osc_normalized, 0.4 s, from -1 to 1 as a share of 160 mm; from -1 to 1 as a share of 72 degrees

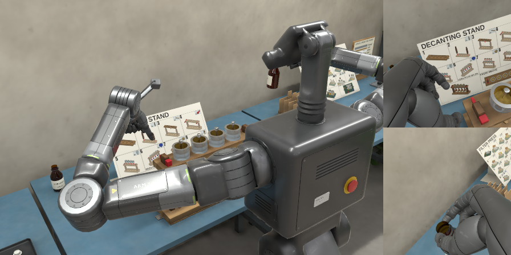R 558 -426 418, 75 44 -50, 50 -86 -1, 9, tips 15 29 124, 15 60 125, 6 45 63, -10 43 56, -22 42 51. L 445 226 347, -1 -42 -91, -100 1 0, 26, tips 15 -18 124, 15 -75 126, 6 -43 74, -10 -41 66, -22 -39 59. Base. Camera -560 660 910, 77 -46 -45, -53 -85 -4

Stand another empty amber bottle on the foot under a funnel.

[-0.028, 0.021, 0.020, -0.002, -0.002, 0.000, 1.00, 0.000, 0.000, 0.000, 0.000, 0.000, 0.000, 0.000, 0.000, 0.000, 0.000, 0.000, 0.000, 0.000, 0.000, 0.000, -0.026, 0.020, 0.006, -0.002, -0.002, 0.000, 0.46, 0.000, 0.000, 0.000, 0.000, 0.000, 0.000, 0.000, 0.000, 0.000, 0.000, 0.000, 0.000, 0.000, 0.000, 0.000, -0.405, 0.437, -0.075]
